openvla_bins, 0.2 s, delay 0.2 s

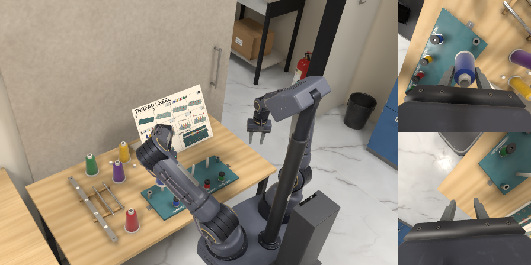R 276 42 1934, -6 77 64, -100 -7 -2, 43. L -164 170 1789, -7 76 64, -93 -29 24, 49. Base. Camera 1436, 7 -76 -64

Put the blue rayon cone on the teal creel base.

128 128 128 128 128 128 99 127 138 137 128 128 128 77 128 128 128
